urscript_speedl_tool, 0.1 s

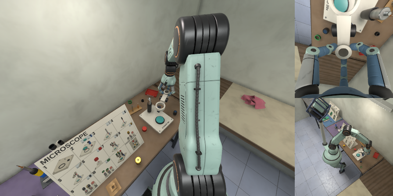R 134 538 582, 0 100 1, -56 -1 83, 35, tips 0 -27 145, 22 12 145, -21 12 144. Base. Camera 1543, 0 72 70, 100 0 0

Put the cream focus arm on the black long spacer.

speedl(in_tool([0.059, 0.026, -0.022, 0.05, -0.01, -0.70]), a=5)
rq_move(219)
set_thumb([0.000, 0.000, 0.000])
set_index([0.000, 0.000, 0.000])
set_middle([0.000, 0.000, 0.000])
set_base([0.000, 0.000, 0.00])
